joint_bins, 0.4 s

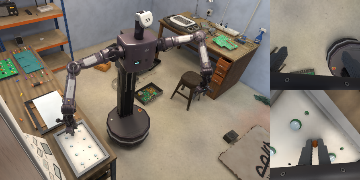R joints 23 85 -59 67 -55 9 10, 308 -643 789, 0 0 -100, -89 45 0, 10. L joints -49 122 13 96 -48 16 119, 438 456 897, 0 0 -100, 0 -100 0, 110. Torso joints 765. Base. Camera 1216 -653 2069, -63 36 -69, 44 90 7

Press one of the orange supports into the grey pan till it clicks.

129 121 128 120 128 127 124 1 127 129 129 128 128 128 129 255 128 128 128 128
